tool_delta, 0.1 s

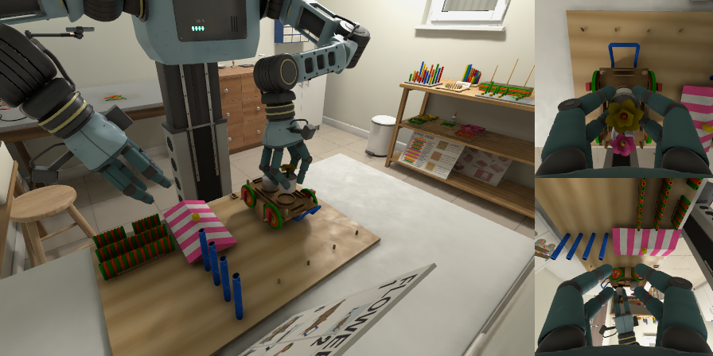R -193 235 381, 45 86 26, -56 4 83, 28, tips 18 -22 131, 19 22 131, -19 22 131, -19 -22 131. L 45 307 516, 13 98 -18, -81 0 -59, 20, tips 19 18 130, 19 -18 130, -19 -19 130, -19 19 131. Base. Camera 429, 0 51 86, 100 0 0

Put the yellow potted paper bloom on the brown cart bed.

R500500500500500500500i500500499m500500500r500501500 L492499514500499500485t500496499i500507498m500509497r500491497 B500500500
